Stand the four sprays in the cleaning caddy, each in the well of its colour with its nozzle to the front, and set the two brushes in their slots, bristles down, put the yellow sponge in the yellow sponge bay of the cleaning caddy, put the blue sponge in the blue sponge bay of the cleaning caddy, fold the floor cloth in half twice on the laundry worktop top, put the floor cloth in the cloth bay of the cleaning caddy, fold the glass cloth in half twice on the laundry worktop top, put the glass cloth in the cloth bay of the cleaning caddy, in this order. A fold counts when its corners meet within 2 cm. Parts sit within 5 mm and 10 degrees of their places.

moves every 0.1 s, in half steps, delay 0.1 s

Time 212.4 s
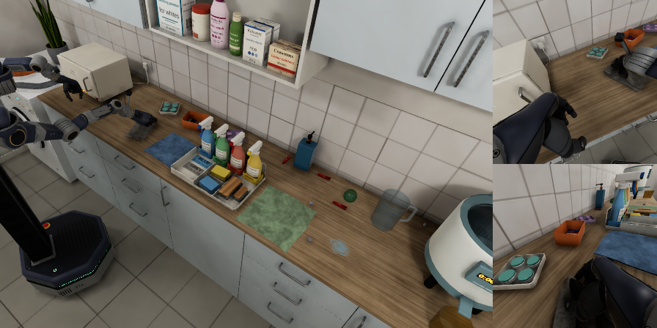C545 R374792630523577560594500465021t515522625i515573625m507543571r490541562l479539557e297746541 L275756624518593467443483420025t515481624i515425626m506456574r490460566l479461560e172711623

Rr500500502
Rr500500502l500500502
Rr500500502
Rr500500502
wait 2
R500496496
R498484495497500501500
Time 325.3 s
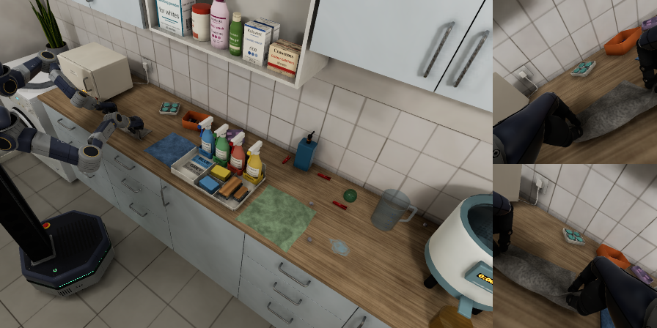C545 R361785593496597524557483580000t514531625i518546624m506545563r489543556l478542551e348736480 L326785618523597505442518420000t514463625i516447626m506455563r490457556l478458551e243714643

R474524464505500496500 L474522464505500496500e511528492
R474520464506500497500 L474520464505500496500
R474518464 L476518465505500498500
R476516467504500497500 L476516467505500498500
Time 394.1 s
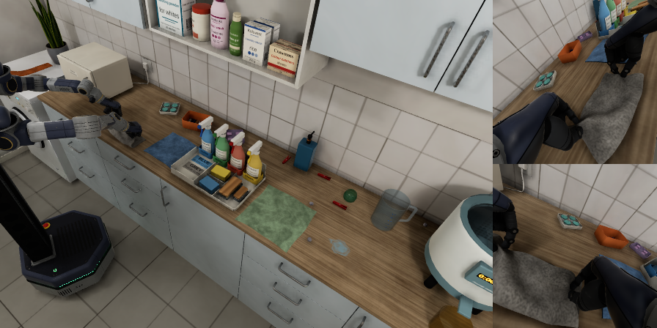C545 R359788585484597517570499572000t513539624i516554625m507545563r490543556l478542551e353699489 L328785618507598483406501467000t516462623i516443624m507455562r490457556l478458551e222742636

hold
hold
hold
hold
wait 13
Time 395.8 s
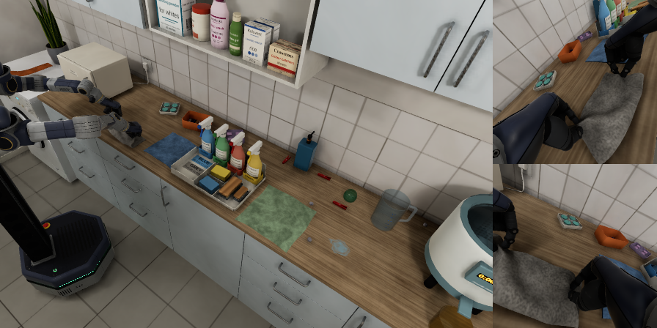C545 R359788585484597517570499572000t513539624i516554625m507545563r490543556l478542551e353699489 L328785618507598483406501467000t516462623i516443624m507455562r490457556l478458551e222742636

hold
hold
hold
hold
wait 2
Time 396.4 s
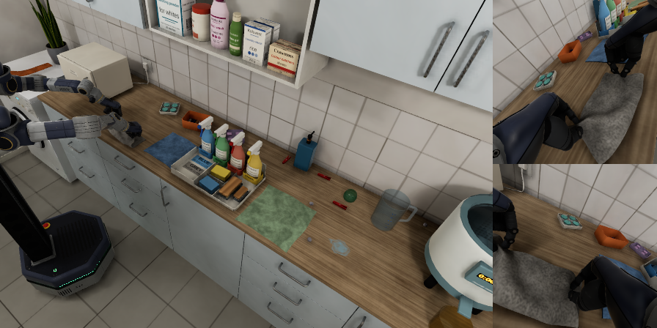C545 R359788585484597517570499572000t513539624i516554625m507545563r490543556l478542551e353699489 L328785618507598483406501467000t516462623i516443624m507455562r490457556l478458551e222742636

hold
hold
hold
hold
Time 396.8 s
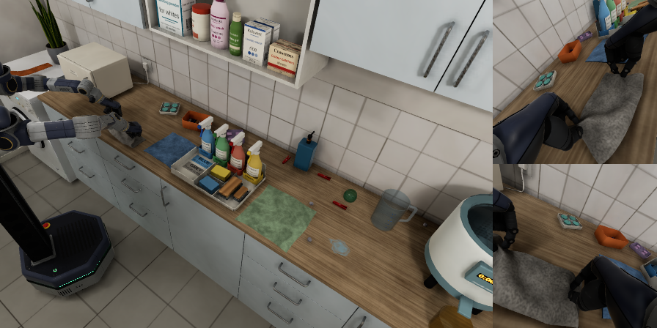C545 R359788585484597517570499572000t513539624i516554625m507545563r490543556l478542551e353699489 L328785618507598483406501467000t516462623i516443624m507455562r490457556l478458551e222742636

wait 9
R495492493 L497492494502498501500
R491484486 L495484488
R490478484 L492478485500498500500
R489476483e497476492 L491476482500498500500
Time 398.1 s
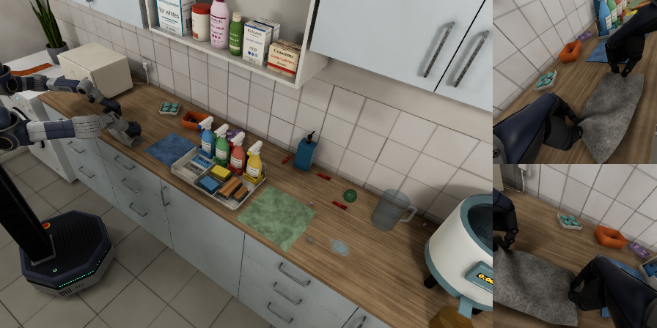C545 R358786584484597517570499572000t513540624i516554625m507545563r490543556l478542551e353698488 L327784617507599484406501466000t516462623i516443624m507455562r490457556l478458551e223742636

R488476480 L491476482500496500500
R488476480 L491476482
R490476481 L491476482499498502500e507486508
R490476481 L491476482501496503500
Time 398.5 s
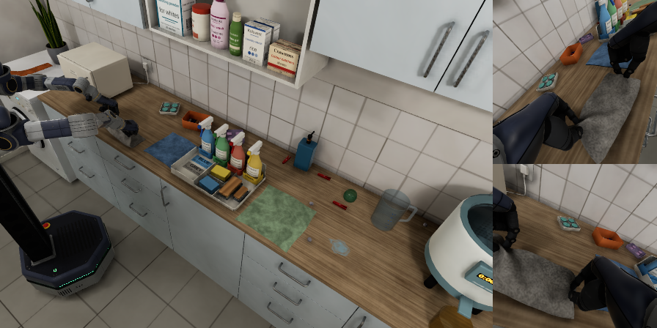C545 R356782581484597518570499572000t513539624i516554625m507545563r490543556l478542551e353693484 L326779614507598484407501464000t516462623i516443624m507455562r490457556l478458551e223741637

R489480483 L493478483
R491482486 L493482487500498500500
hold
L497496496
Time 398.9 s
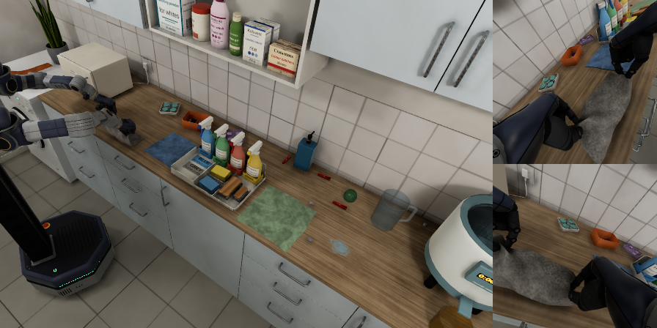C545 R354776577484597518570499572000t513540624i516554625m507545563r490543556l478542551e352689481 L324774610507599485407500462000t516462623i516443624m507455562r490457556l478458551e224739638

R498500499
hold
hold
R497498496
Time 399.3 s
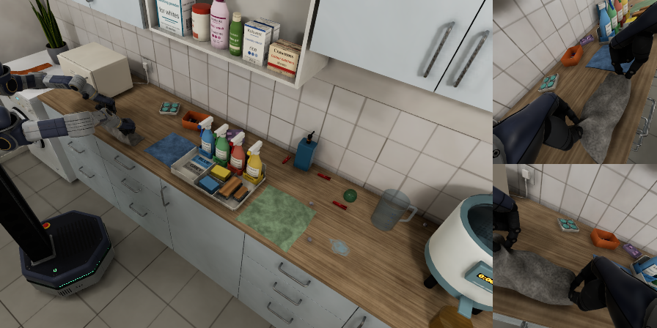C545 R354776577484597517570499572000t513540624i516554625m507545563r490543556l478542551e352689481 L324774610507599484407500462000t516462623i516443624m507455562r490457556l478458551e224739638

hold
hold
hold
hold
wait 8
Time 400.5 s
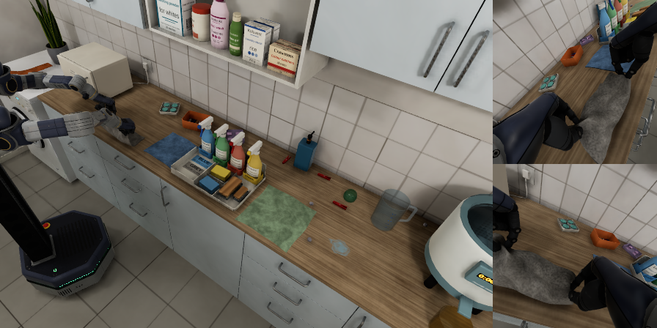C545 R354776577484597517570499572000t512540624i516554625m507545563r490543556l478542551e352689480 L324774610507599484407500462000t516462623i516443624m507455562r490457556l478458551e224739638

hold
hold
hold
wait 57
R495506504 L500512509500502500500
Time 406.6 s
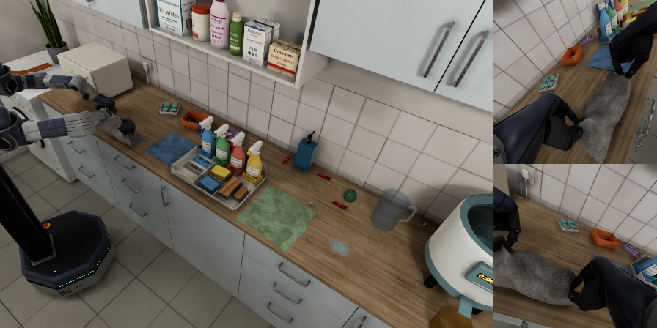C545 R354776577484597517570499572000t512540624i516554625m507545563r490543556l478542551e352689480 L324774610507599484407500462000t516462623i516443624m507455562r490457556l478458551e224739638

R493514510 L501526519501506498500
R489522512 L501536528501508498500
R487526516 L502540530500510500500
R489524517e503520524 L503540529500510500500e489502499
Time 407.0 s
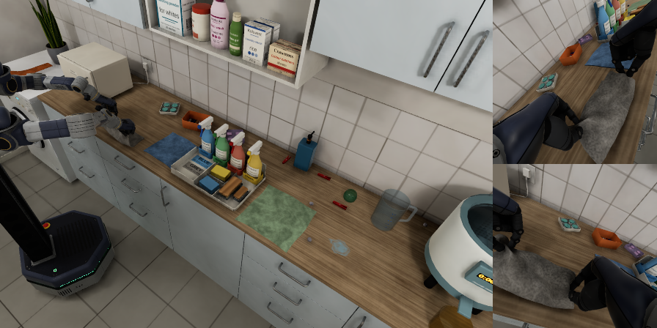C545 R353779579484597517570499572000t512540624i516554625m507545563r490543556l478542551e353692482 L325779614507599484406501466000t516462623i516443624m507455562r490457556l478458551e222741637

R493520514 L504536527501508498500
R495516513 L502532522501506498500
R497512514 L501528516500504500500
R498510517 L502526514500504500500
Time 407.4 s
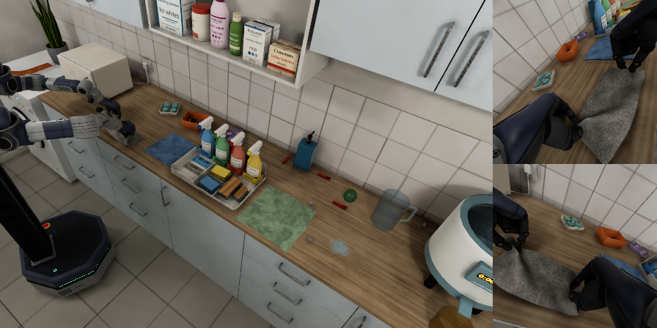C545 R352784583484597517570499572000t512540624i516554625m507545563r490543556l478542551e353696487 L326787620506599484404501472000t517462623i516443624m507455562r490457556l478458551e220742636

R501510516 L502526514500504500500
R500508513 L501524512
R499506511 L499520511501502498500
R497504505 L500512504
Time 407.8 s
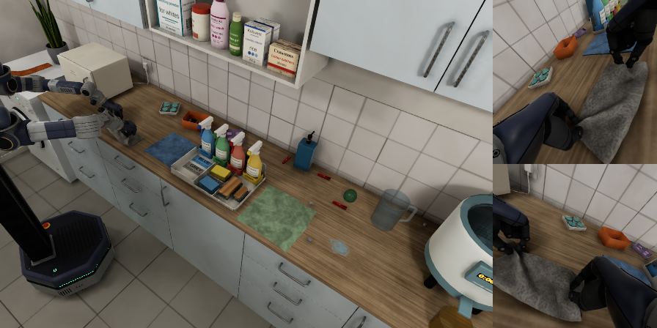C545 R352786586484597517570499572000t512540624i516554625m507545563r490543556l478542551e353699490 L326793623505599484403501474000t517463623i516443624m507455562r490457556l478458551e220743635

hold
hold
L498498499
hold
R501498498
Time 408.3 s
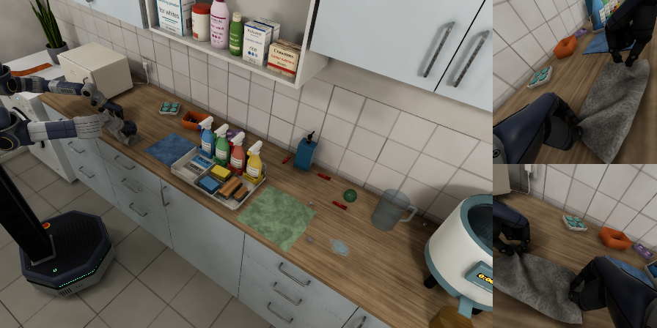C545 R352787588484597517570499572000t512540624i516554625m507545563r490543556l478542551e353700491 L326795624506598484403502475000t517462623i516443624m507455562r490457556l478458551e219744635

R501498498499498502500
hold
R499498497500500500500
hold
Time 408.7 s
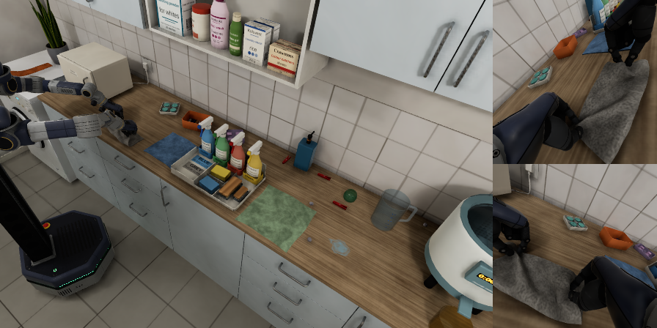C545 R352787588483597517569500572000t512540624i516554625m507545563r490543556l478542551e353699492 L326795624506598484403502475000t517462623i516443624m507455562r490457556l478458551e219744635

L499500497
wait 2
Lt499496499i500505498m500500502r500500501l501501501
Lt499506501i500495501m500503504r500500503l501502503
Lt498514501i499487501m500501509r500502508l501502504
Lt498516501i499485501m499500509r500502505l501502506
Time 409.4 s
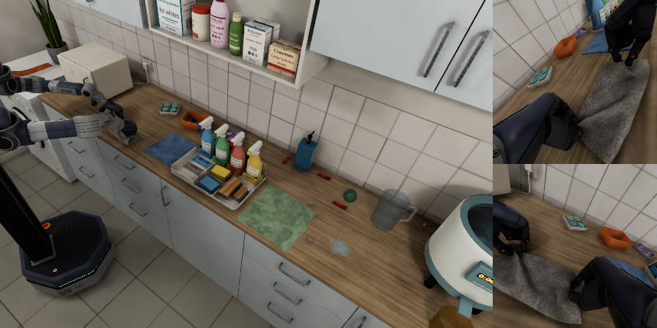C545 R352787588483597517569500572000t513539624i516554625m507545563r490543556l478542551e353699491 L326795624506598484403502475000t516463623i516442624m507456564r490457558l479459552e219744635

Lt499515501i499486501m499499507r500501503l500501505
Lt499511501i499490500m500500502r500500502
Lt500508501m500500502r500500502l500500502
Li500499500r500500502
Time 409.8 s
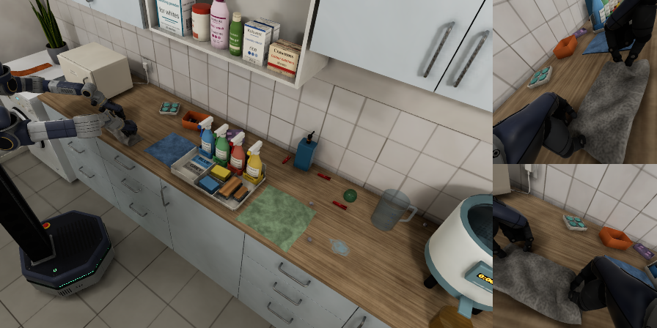C545 R352787588483597517569500572000t513539624i516554625m507545563r490543556l478542551e353699491 L326795624506598484403502475023t515479624i515426626m506456573r490459563l478461559e219744635

Lt500501500i500499500r500501502
Lt501492499i501505500m500500499r500501501
Lt501486498i501510499m500500497r500500498l501500497
Lt501483497i501513498r500500497
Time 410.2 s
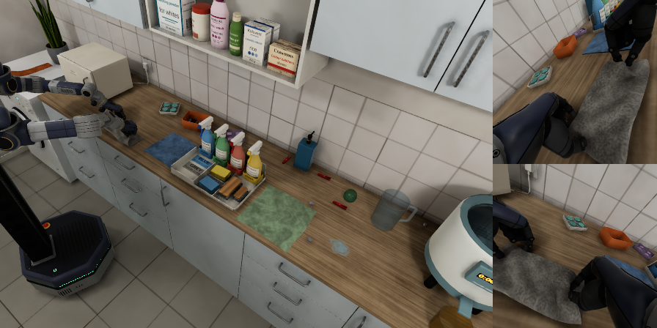C545 R352787588483597517569500572000t513539624i516554625m507545563r490543556l478542551e353699491 L326795624506599484403501475023t515479624i515425625m506456574r490460566l479461560e219744635

Li501510498m500500497r500500497
Lt500494499i500504499m500500497r500500497l501500497
L499486497t500500501i500500501m500500497r500500497
L498470499500502500500t499502501i499498501m500500497
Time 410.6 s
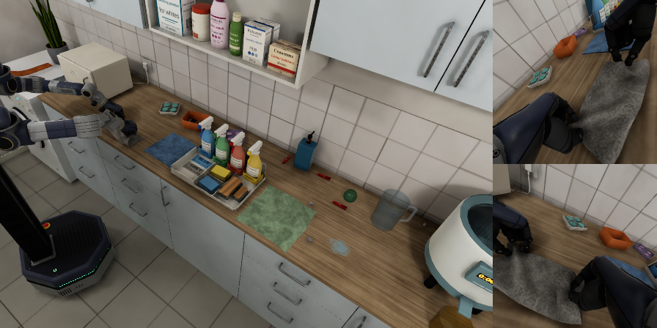C545 R352787588483597517569500572000t513539624i516554625m507545563r490543556l478542551e353699491 L326795624506598484403501475004t516466622i516436624m506456570r490460562l479461556e219744635

L495468506500516504500t499503501i499497501m500500497r500499498l500499499
L488474514501532507500t499509502i499496501m500500505r500500504l500500504
L487482520503544508500t499511502i499493501r500500505
L485490524502550510500t500509501
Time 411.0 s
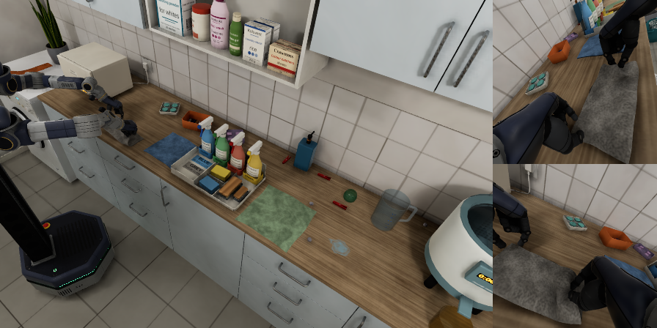C545 R352787588483597517569500572000t513539624i516554625m507545563r490543556l478542551e353699491 L325789626501599484401499487009t515469623i515433625m506457568r490460560l479460555e220739638

L487494520501546507500t500505500i500497500r500500502l500500502e528476512
L490494515502538505500m500500502r500500502
L492496507501522503500r500500501
Lm500500501
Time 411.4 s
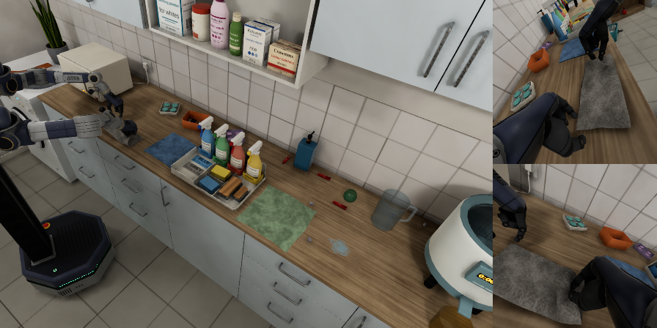C545 R352787588483597517569500572000t513539624i516554625m507545563r490543556l478542551e353699491 L322788631490599487403493522021t515478624i515428625m506457574r490460566l479461559e225734640

hold
L499498497502500501500
hold
hold
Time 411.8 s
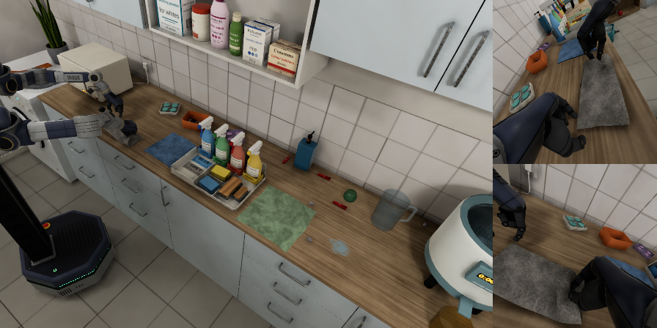C545 R352787588483597517569500572000t513539624i516554625m507545563r490543556l478542551e353699491 L322787631489599487403492524021t515478624i515427625m506457574r490460566l479461559e225734640

hold
hold
hold
hold
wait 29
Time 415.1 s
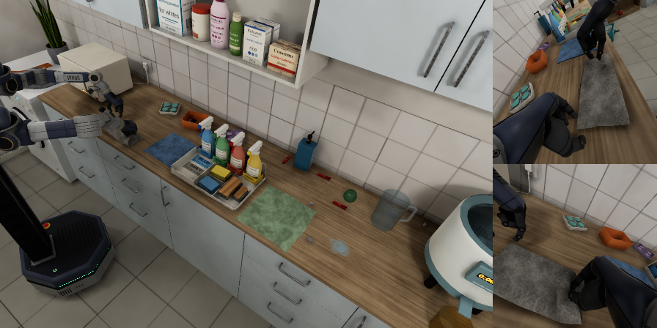C545 R352787588483597517569500572000t513539624i516554625m507545563r490543556l478542551e353699491 L322788631489599487403492523021t515478624i515427625m506457574r490460566l479461559e225734640

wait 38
L499504493500500504500
L497512489501500507500
L495516488503500508500
L495516488503500508500
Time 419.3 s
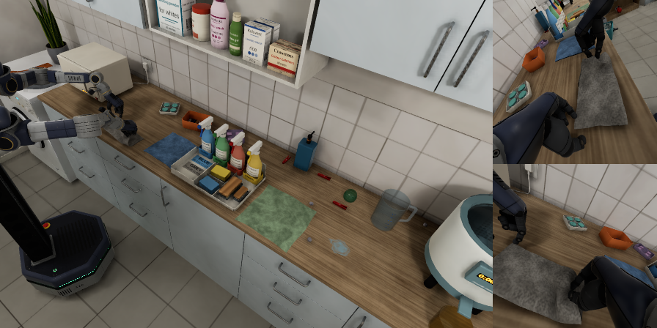C545 R352787588483597517569500572000t513539624i516554625m507545563r490543556l478542551e353699491 L321789630485598487403489523021t515478624i515427625m506457574r490460566l479461559e226734640

L497514492
L498514495
L499514497
R496498495 L498510499
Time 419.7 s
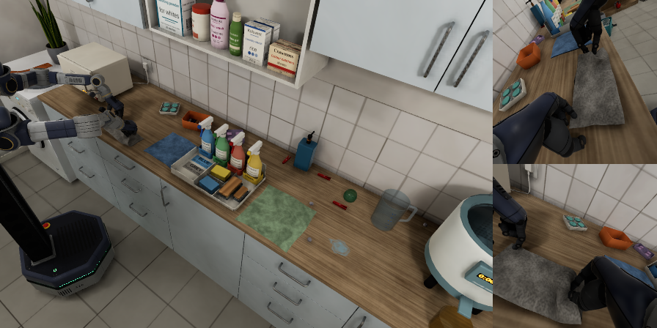C545 R352787588483597517569500572000t513539624i516554625m507545563r490543556l478542551e353699491 L321793629483598488404486523021t515478624i515427625m506457574r490460566l479461559e228734640

R486500488 L498504499
R477500479
R471502474e503506481 L499500497
R474506473e503508481
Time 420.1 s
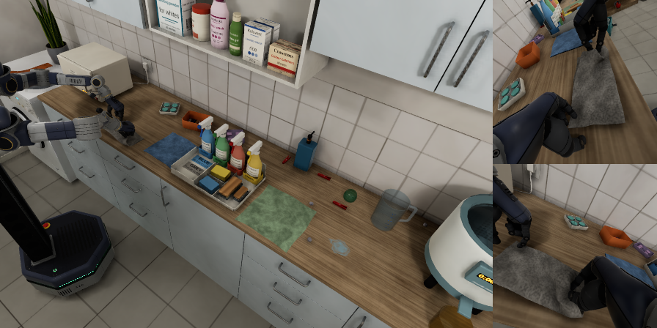C545 R349787585483597517569499572000t513539624i516554625m507545563r490543556l478542551e353700489 L321794629483598488404486523021t515478624i515428625m506457574r490460566l479461559e228735640

R483516476e502514488
R498522483
R511520492
R520516501 Li499500500
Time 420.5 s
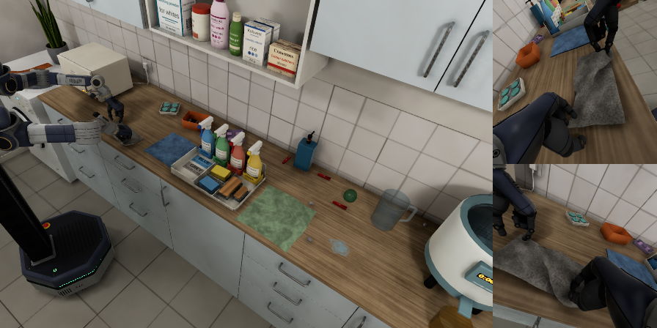C545 R346791581483597517569499572000t513539624i516554625m507545563r490543556l478542551e354703486 L321794629483598488404486523021t515478624i515428625m506457574r490460566l479461559e228735640

R521512507
R522510509
R520506508
R516504508e498496517
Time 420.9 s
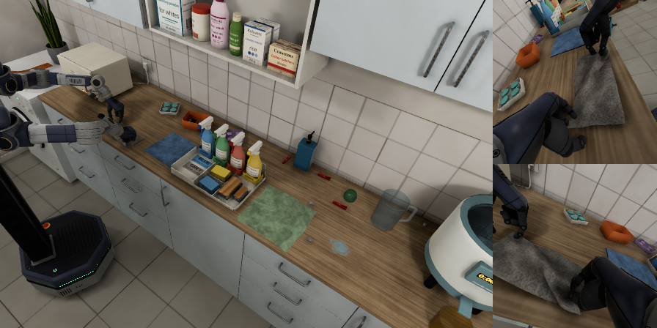C545 R351794583483597517569500572000t513539624i516554625m507545563r490543556l478542551e354704487 L321794629483598488404486523021t515478624i515428625m506457574r490460566l479461559e228735640

R509502505
hold
hold
R498494499 L498502499
R498486504 L498504499
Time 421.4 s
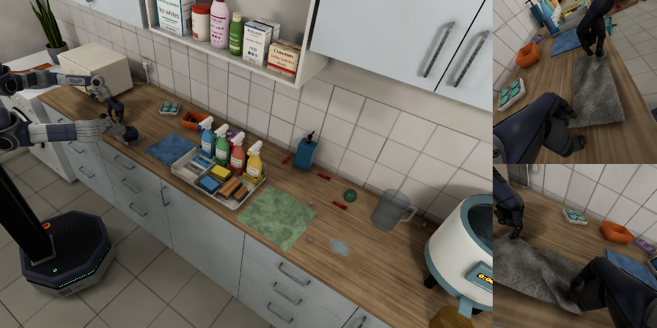C545 R353794584483597517569500572000t513539624i516554625m507545563r490543556l478542551e353704489 L321794629483598488404486523021t515478624i515428625m506457574r490460566l479461559e228735640

R499480506 L498504499
R498478508 L500504500
R499480511 L502504505i500499500
R499484511 L505502512
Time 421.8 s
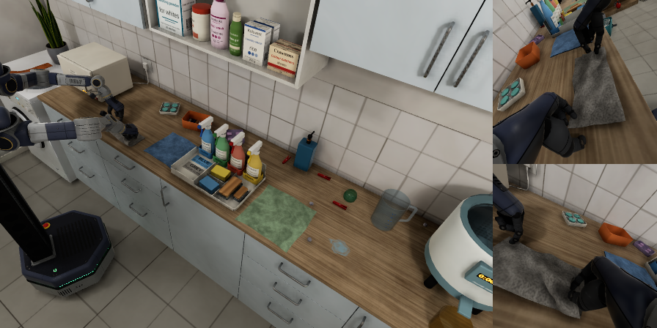C545 R353790585483597517569499572000t513539624i516554625m507545563r490543556l478542551e353701490 L321794629483598488404486523021t515478624i515429625m506457574r490460566l479461559e228735639

R502488514 L507502517
R505492516e496492521 L509502521
R505494516e495490522 L509502521i499497501
R503498515 L509502521
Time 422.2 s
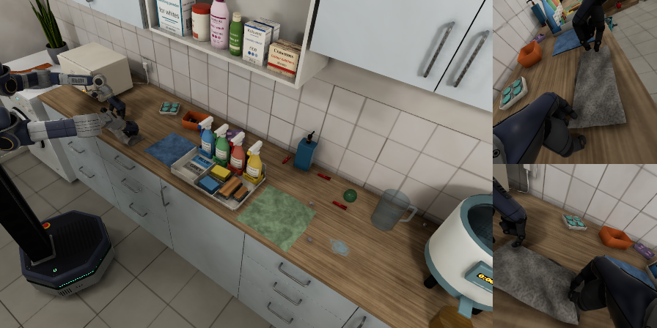C545 R354788588483597517569500572000t513539624i516554625m507545563r490543556l478542551e353699493 L323794633483598488404486523020t515478624i515429625m506457574r490460566l479461559e230735639

R505498516 L509502521
R505498516 L510502519
R504498513 L509502518i499496501
R503500511 L508502515
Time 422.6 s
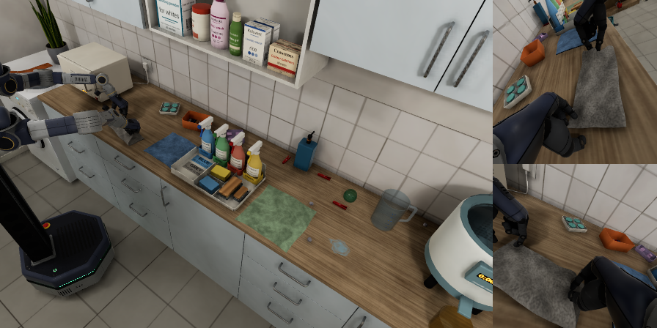C545 R355787592483597517569500572000t513539624i516554625m507545563r490543556l478542551e352698497 L325794637483598488404486524020t515478624i515429625m506457574r490460566l479461559e233735639

R501498507 L504502509
Li499496500
hold
R499500497
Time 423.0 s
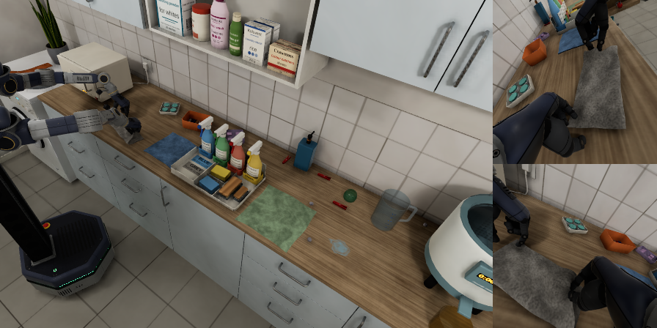C545 R356787594483597517569500572000t513539624i516554625m507545563r490543556l478542551e351698498 L326794639483598488404486524021t515478624i515428626m506457574r490460566l479461559e235734639

L498504499
hold
L498496499
R500504500 L498486499e502484505
R499506502 L504480497500508500500
R499508502 L510482494498520495500i499500500
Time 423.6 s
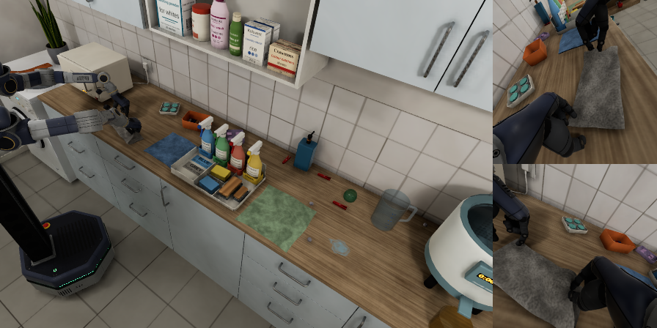C545 R356788594483597517569500572000t513539624i516554625m507545563r490543556l478542551e352699498 L326793639483598488404486523022t515478624i515425626m506457574r490460566l479461559e235733640

R500508500 L516490490497530492500i500502500
R500506500 L520498488497538489500i500503500
R500506500 L521500486495540488500i501503500
R500508500 L520500488495538488500
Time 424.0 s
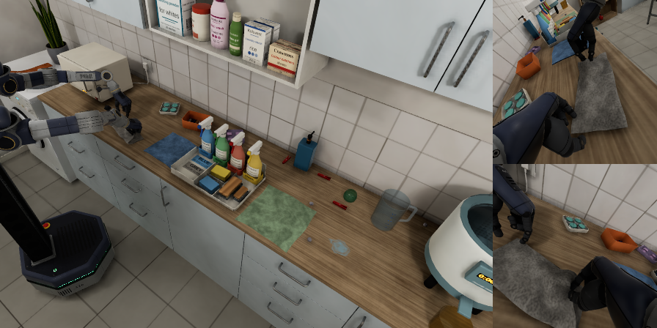C545 R356790595483597517569500572000t513539624i516554625m507545563r490543556l478542551e351700499 L330791638486598490410492544022t515479624i514426626m506457574r490460566l479461559e241733639

L519502490497534489500
R498500499 L514506491497528492500
L508510493498518495500
L502512496
